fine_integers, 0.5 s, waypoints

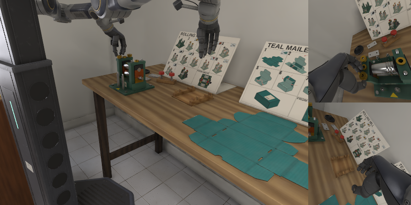R 375 -373 247, 0 0 -100, 94 35 0, 44, tips 15 17 124, 22 76 126, 4 76 126, -13 76 121, -27 78 109. L 408 105 185, -1 -1 -100, -99 -15 1, 31, tips 15 -23 124, 23 -69 125, 7 -70 125, -10 -40 66, -21 -39 59. Base. Camera -405 -717 411, 74 54 -41, 59 -81 0
37506,-37336,24715,17904,25786,-19,4361,1502,1748,12419,2152,7604,12568,413,7613,12573,-1267,7629,12121,-2735,7828,10897,40760,10467,18489,23771,-20361,51,3128,1472,-2333,12447,2336,-6945,12504,668,-6976,12539,-1017,-3996,6579,-2103,-3926,5944,0,0,0

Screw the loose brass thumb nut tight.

37480,-37360,24705,17908,25794,-3,4356,1519,1730,12417,2148,7665,12564,417,7618,12569,-1264,7634,12117,-2741,7843,10896,40807,10457,17848,29407,-11064,-22,3193,1466,-2274,12477,2358,-6934,12537,671,-6993,12544,-1020,-3996,6572,-2139,-3941,5804,5,-3,1
